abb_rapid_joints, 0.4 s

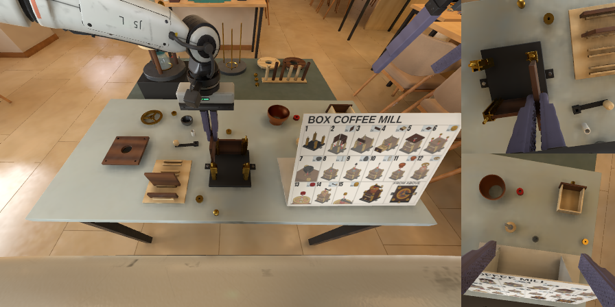R joints 137 59 -120 85 -74 90 -159, 520 -408 356, 27 0 -96, 0 -100 0, 128. L joints 117 12 -124 88 -60 66 60, 479 55 162, 0 0 -100, 1 100 0, 7. Torso joints 401. Base. Head 0 54. Camera 143 0 539, 58 0 -81, 0 -100 0
T_ROB_R: MoveAbsJ [137.1,59.2,-119.7,84.6,-74.4,89.6,-158.8], vmax, fine, tool0;
T_ROB_R: g_MoveTo 128.0;
T_ROB_L: MoveAbsJ [116.8,12.2,-124.3,87.5,-59.6,66.1,59.9], vmax, fine, tool0;
T_ROB_L: g_MoveTo 7.0;
Set_torso [400.5];
Set_base [0.0,0.0,0.0];
Set_head [-0.1,54.4];

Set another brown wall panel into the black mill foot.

T_ROB_R: MoveAbsJ [137.0,59.1,-119.8,84.4,-74.3,89.5,-158.8], vmax, fine, tool0;
T_ROB_L: MoveAbsJ [115.4,11.8,-125.1,87.5,-60.6,64.6,60.3], vmax, fine, tool0;
T_ROB_L: g_MoveTo 0.0;
